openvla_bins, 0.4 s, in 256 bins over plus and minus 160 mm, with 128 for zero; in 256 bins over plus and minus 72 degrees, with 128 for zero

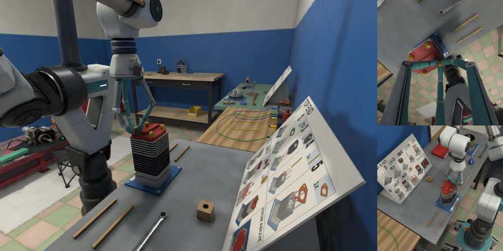R -155 10 550, 2 93 36, -100 4 -5, 8, tips 0 -11 198, 9 5 199, -9 6 199. Camera 392, -2 -93 -36

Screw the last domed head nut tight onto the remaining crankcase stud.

128 128 127 129 204 158 0 128 129 128 127 128 128 128 127 128
